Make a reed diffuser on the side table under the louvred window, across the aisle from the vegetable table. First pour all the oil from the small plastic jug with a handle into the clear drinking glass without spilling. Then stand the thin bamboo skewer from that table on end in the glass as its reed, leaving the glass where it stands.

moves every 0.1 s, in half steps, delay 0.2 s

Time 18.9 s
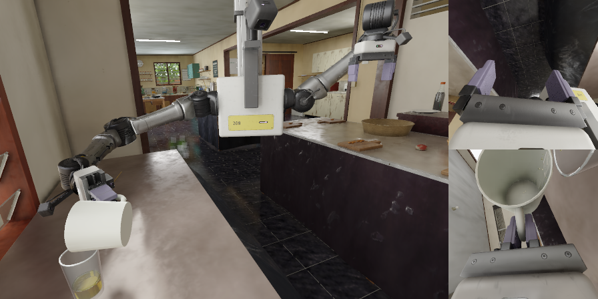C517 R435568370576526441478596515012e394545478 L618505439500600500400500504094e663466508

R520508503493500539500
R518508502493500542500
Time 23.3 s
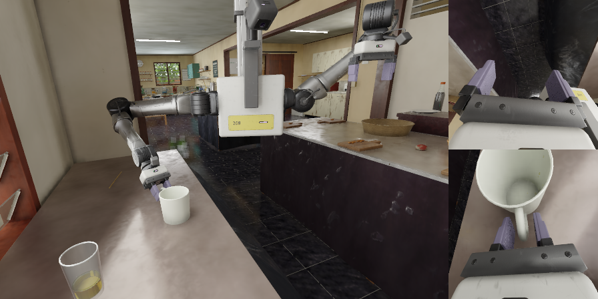C517 R445599436549571449428500431037e380529518 L618505439500600500400500504094e663466508

hold
hold
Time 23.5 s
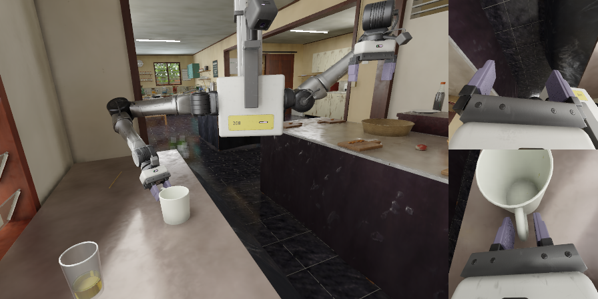C517 R445599436549571449428500431037e380529518 L618505439500600500400500504094e663466508

R493490505
R486476512
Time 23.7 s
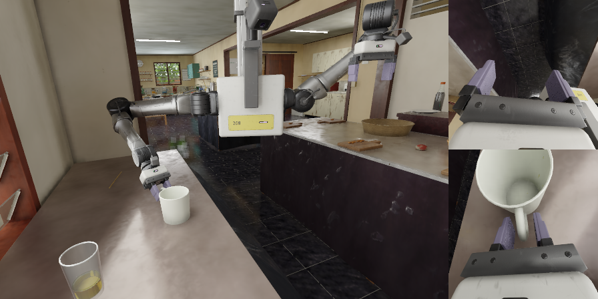C517 R445600436549571449428500431037e380529518 L618505439500600500400500504094e663466508

R474454526503502500500
R463438538507506503500
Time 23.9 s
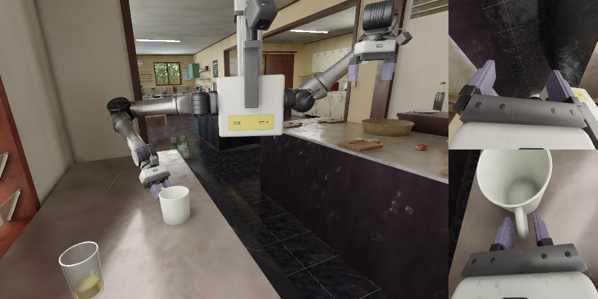C517 R444597437549571449428500431037e380529521 L618505439500600500400500504094e663466508

R447432550515510507500
R433436557520516511500
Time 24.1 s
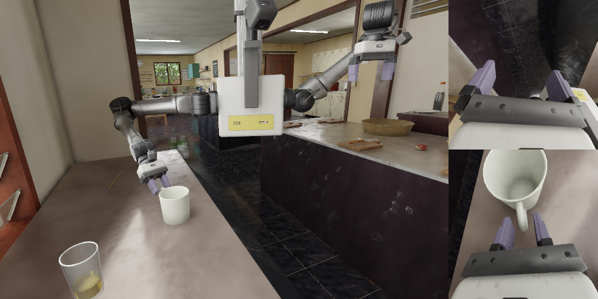C517 R439589442547573450426501433037e380529530 L618505439500600500400500504094e663466508

R423446562523518511500
R416460565525520511500e522508590
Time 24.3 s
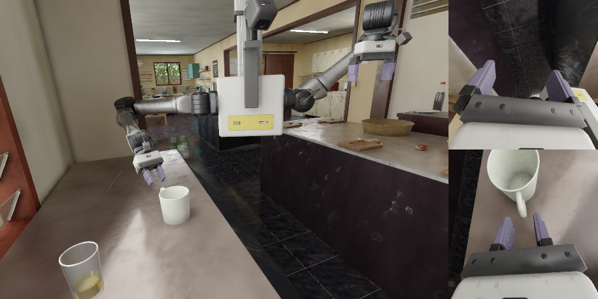C517 R433584446542577452423503436037e381529541 L618505439500600500400500504094e663466508

R410476566525520511500
R404488565524520513493
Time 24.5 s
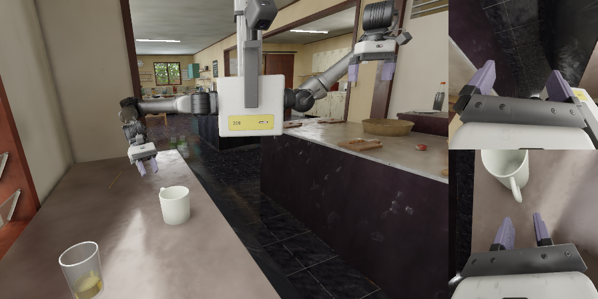C517 R423579455534584457417505444037e384529550 L618505439500600500400500504094e663466508

R404504565524518513500
R400514563524518513500e520492549
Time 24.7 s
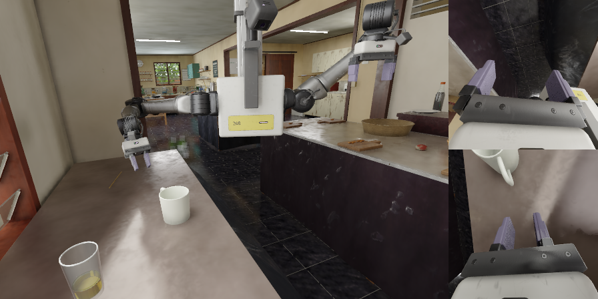C517 R416578460530587461414506449037e386529558 L618505440500600500400500504094e663466508

R400522563525520511500e518494539
R402524562526520513500e514490530
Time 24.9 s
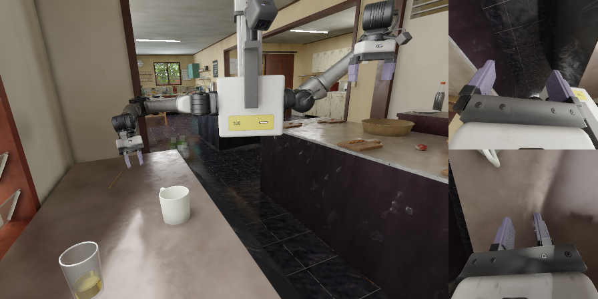C517 R406579467524591467411506454037e389528563 L618505440500600500400500504094e663466508

R402526562525520514500e511482522
R402530562525520514500e508482514
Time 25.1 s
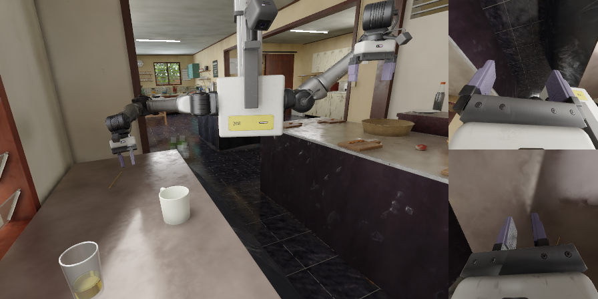C517 R396582473518595474408507462030e390527567 L618505440500600500400500504094e663465508

R405534563524520513500e504488509
R408538560524518513500e501490502
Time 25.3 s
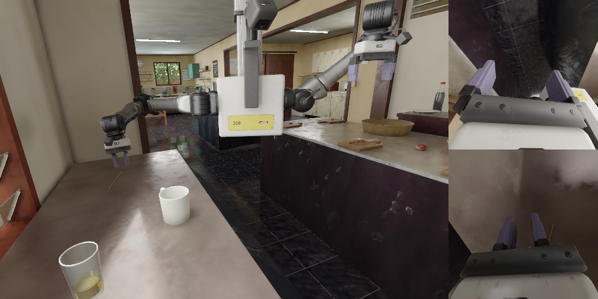C517 R383585481510598483405505470030e391525568 L618505440500600500400500504094e663466508

R417544556524518513500e498490497
R429548548521516512500e492494486
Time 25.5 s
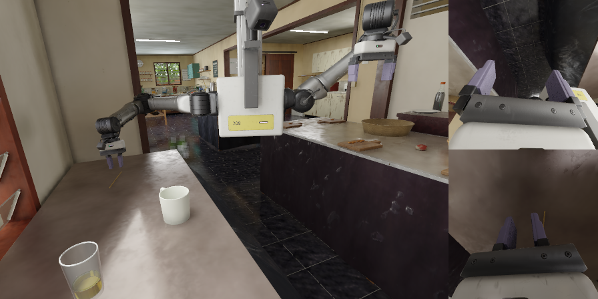C517 R376588486507599488403504475030e392524569 L618505439500600500400500504094e663466508

R451542535516512508500
R472532520511508505500
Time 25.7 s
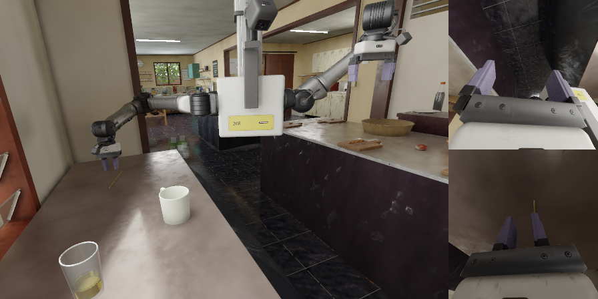C517 R367594492502600497402501483030e391524568 L618505439500600500400500504094e663466508

hold
R498506501
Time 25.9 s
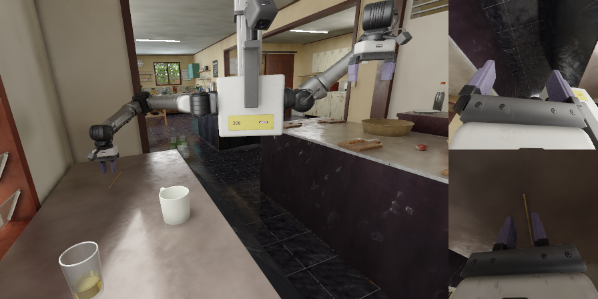C517 R365597494500600500401501485030e390523567 L618505440500600500400500504094e663465508

R500500500
hold
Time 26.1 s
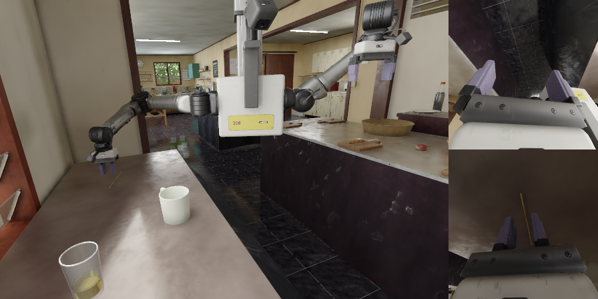C517 R365597494500600500401500485030e390523566 L618505439500600500400500504094e663465508

R500502500500500500489
R500512500
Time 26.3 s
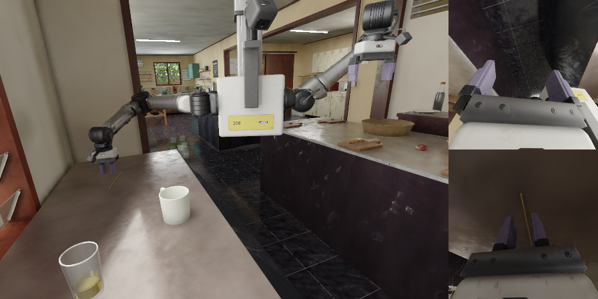C517 R365598494500600500401500485030e390523566 L618505439500600500400500504094e663465508

R500526500498500501500
R500546500
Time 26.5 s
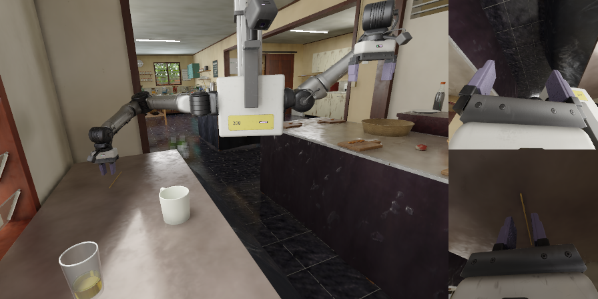C517 R365598494500600500401500485030e390523566 L618505439500600500400500504094e663465508

R499562498e489512481
R499556498e489512481
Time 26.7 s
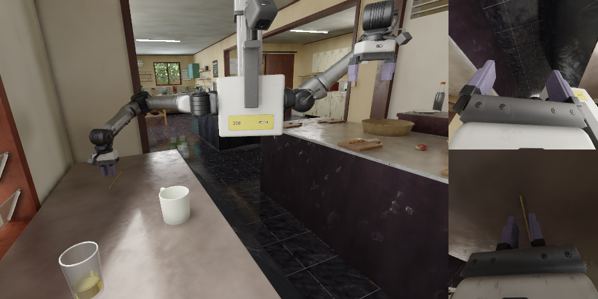C517 R365603494500600500401500485019e389524565 L618505439500600500400500504094e663465508

R500538500e492508486
R500518500e500506493
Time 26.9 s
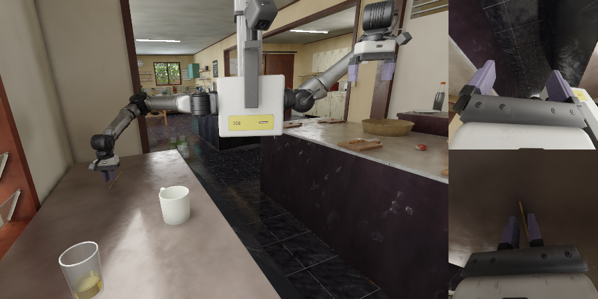C517 R365610494500600500401500485019e388525563 L618505439500600500400500504094e663466508

Re500500500
R500500500
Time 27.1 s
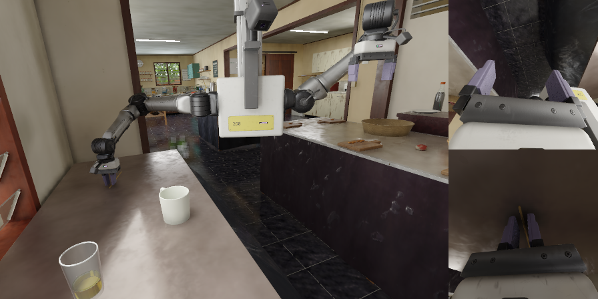C517 R365611494500600500401500485019e388526562 L618505439500600500400500504094e663466508

hold
hold
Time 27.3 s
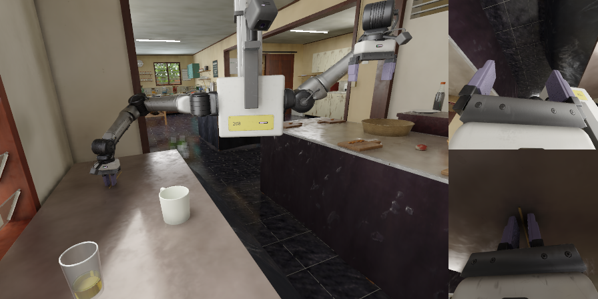C517 R365612494500600500401500485019e388525562 L618505439500600500400500504094e663466508

R500502500
R500506500
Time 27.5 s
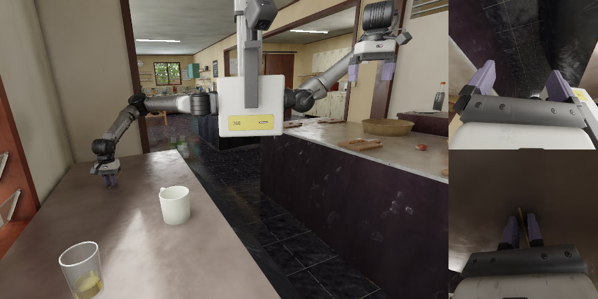C517 R365612494500600500401500485019e388525562 L618505439500600500400500504094e663466508

R500510500
R500510500
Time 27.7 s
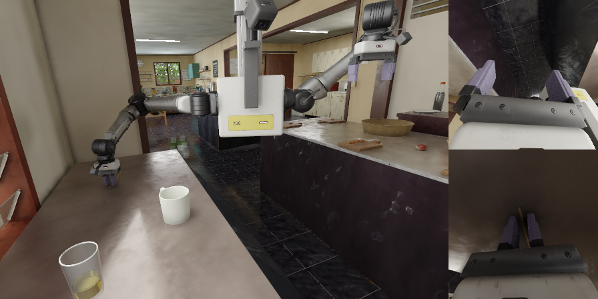C517 R365612494500600500401500485019e388526561 L618505439500600500400500504094e663466508

R500510500
R500500500
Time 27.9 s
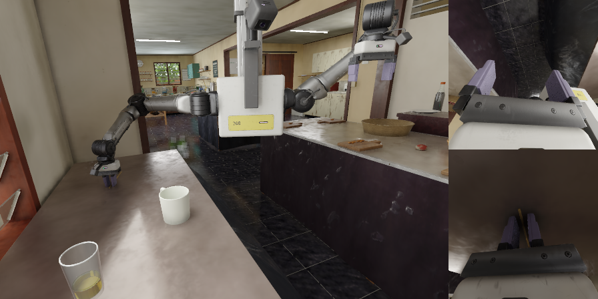C517 R365613494500600500401500485019e388526561 L618505439500600500400500504094e663466508

hold
hold
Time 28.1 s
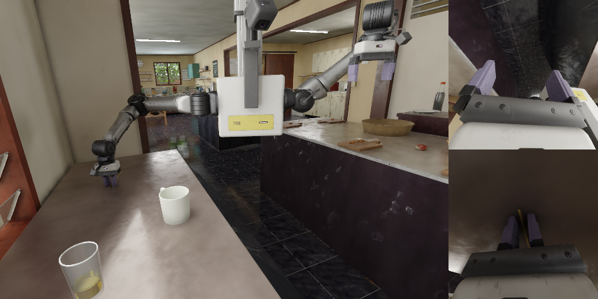C517 R365613494500600500401500485019e387525561 L618505439500600500400500504094e663466508

hold
hold
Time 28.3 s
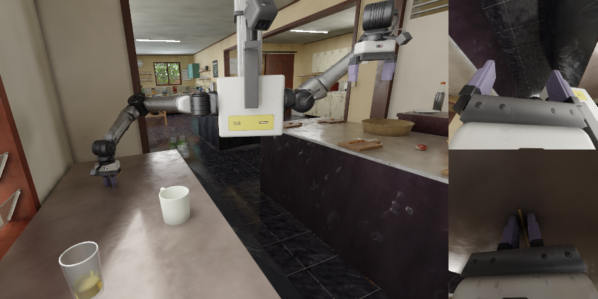C517 R365613494500600500401500485019e388525561 L618505439500600500400500504094e663466508

hold
R500500500500500500481
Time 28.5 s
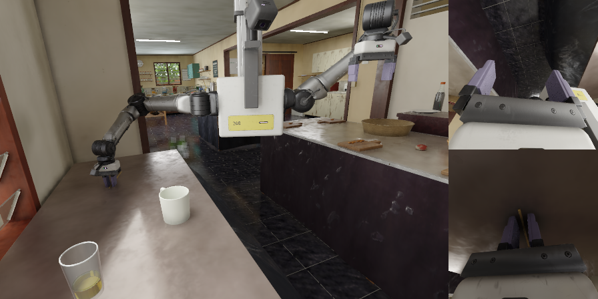C517 R365613494500600500401500485019e388525561 L618505439500600500400500504094e663466508

hold
hold
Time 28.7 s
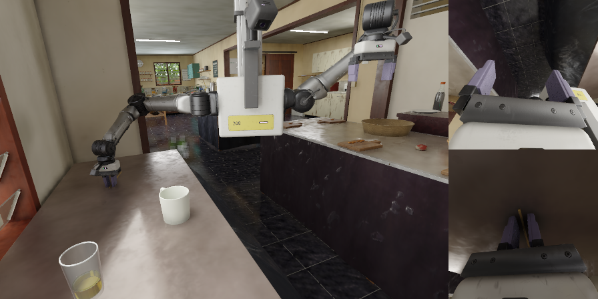C517 R365613494500600500401500485019e388525561 L618505439500600500400500504094e663466508

hold
hold
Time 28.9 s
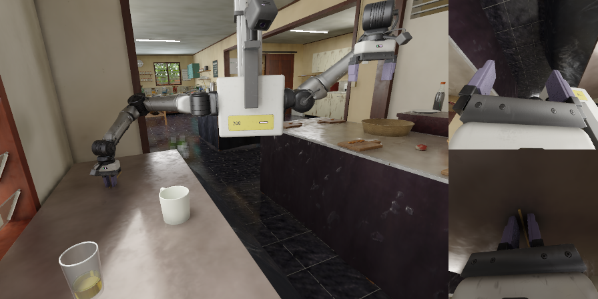C517 R365613494500600500401500485007e388525561 L618505439500600500400500504094e663466508

hold
hold
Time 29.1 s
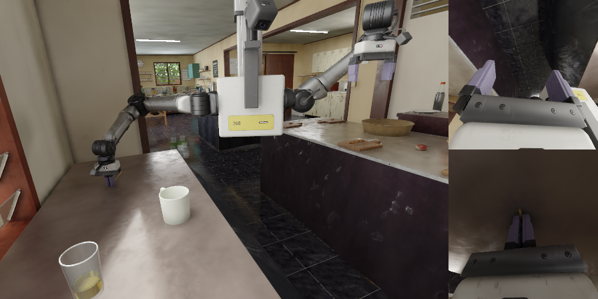C517 R365613494500600500401500485003e388525561 L618505439500600500400500504094e663466508

hold
R501486494
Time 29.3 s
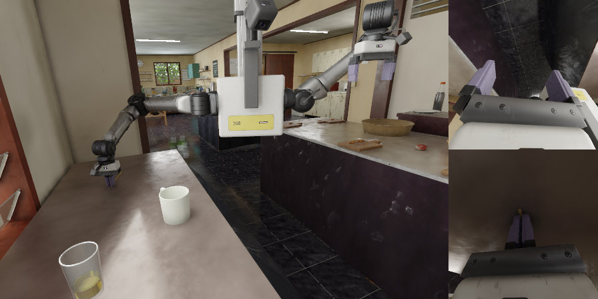C517 R365613494500600500401500485002e388525561 L618505439500600500400500504094e663466508

R504470488
R512444472494498499500
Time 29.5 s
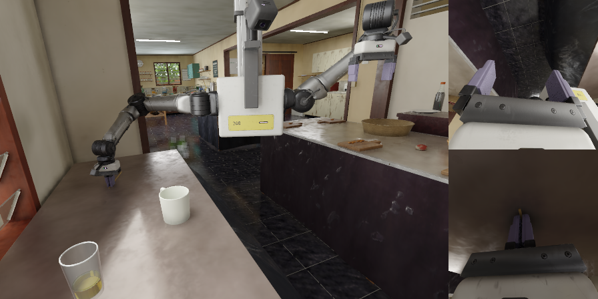C517 R365612494500600500401500485002e388525561 L618505439500600500400500504094e663466508

R519426455487498495500e505500514
R527418434480496492500e503508508
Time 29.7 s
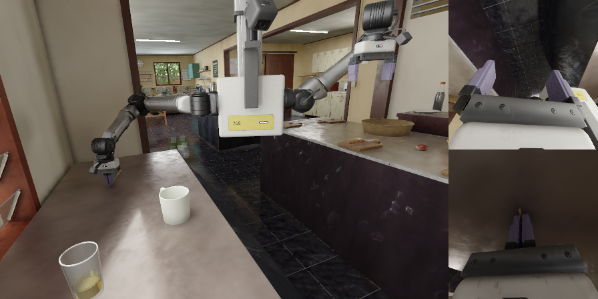C517 R366607491500600498401500484002e388524562 L618505439500600500400500504094e663466508

R533420418474494491500e497514492
R537426407471494491500e492510481
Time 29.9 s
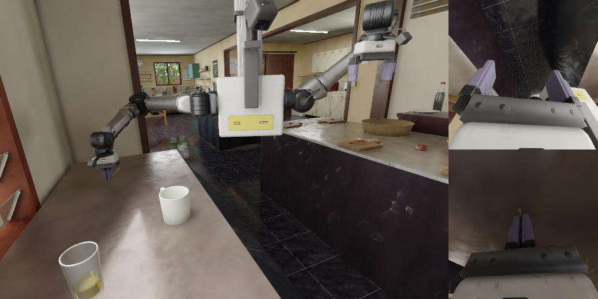C517 R368598485502600492401501483002e388525563 L618505440500600500400500504094e663466508

R538432402471494491500e488508472
R540438401473494490500e485514462
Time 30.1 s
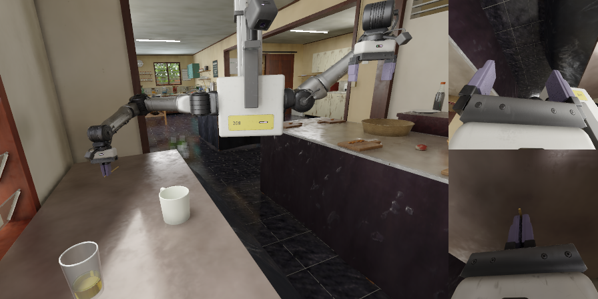C517 R372590476506598482402502481002e388526561 L618505439500600500400500504094e663466508

R540442398473494490500
R542444397471494491500
